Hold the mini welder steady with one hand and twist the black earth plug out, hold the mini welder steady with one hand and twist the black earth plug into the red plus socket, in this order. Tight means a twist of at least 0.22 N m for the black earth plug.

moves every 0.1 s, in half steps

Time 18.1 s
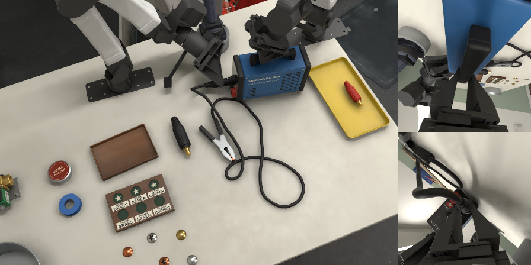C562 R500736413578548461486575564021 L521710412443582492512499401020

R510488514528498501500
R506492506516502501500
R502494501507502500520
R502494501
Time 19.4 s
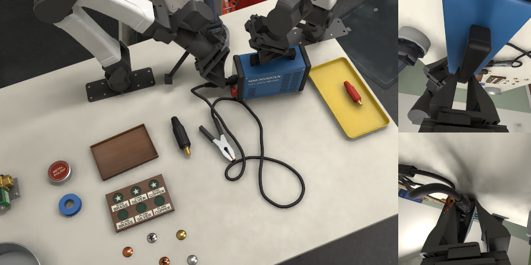C562 R501736414574566485482541589041 L521710412443582492513499401020

R492506505587500520500
R495502504590502519500
R498500503586502517500
R499498502570502514500
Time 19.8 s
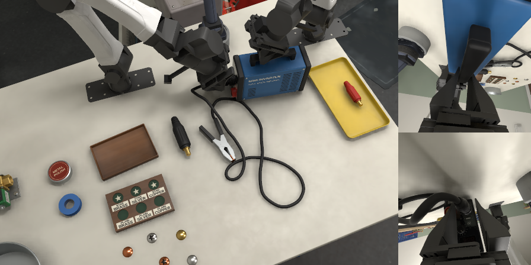C562 R500737415565572522480489597041 L521710412443582492513499401020

R497496501547500509500
R498496499525500506500
hold
hold
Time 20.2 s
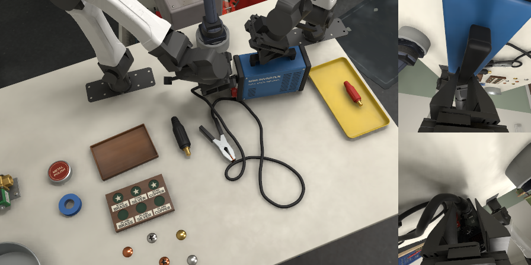C562 R500736415562569537481468593041 L521710412443582492513499401020

hold
R501500498528500504500
R501500498551500506500
R502498497552500507500
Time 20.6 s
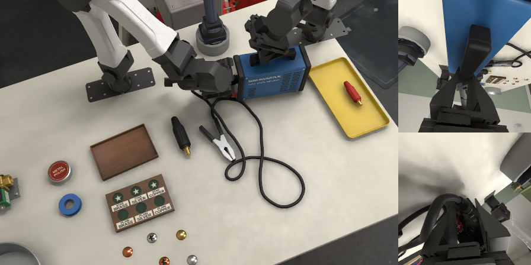C562 R500737414561563548482452586041 L521710412443582492513499401020

R500496500539500506460
hold
R500498500509500501500
hold
R502498501498500499500
